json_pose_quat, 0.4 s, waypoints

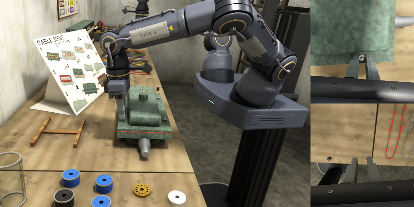R 392 -433 219, 0 0 -100, 0 -100 0, 18. L 555 196 88, -13 2 -99, 28 96 -2, 12. Base. Camera 655 908 427, -25 -89 -38, -97 24 9
{"right": {"position": [0.392, -0.433, 0.219], "rotation": [0.001, 1.000, -0.002, -0.002], "gripper": 0.018}, "left": {"position": [0.555, 0.196, 0.088], "rotation": [0.068, -0.142, -0.988, -0.001], "gripper": 0.012}, "base": [0.000, 0.000, 0.000]}

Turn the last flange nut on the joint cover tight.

{"left": {"position": [0.556, 0.197, 0.087], "rotation": [0.069, -0.128, -0.989, -0.001], "gripper": 0.027}}
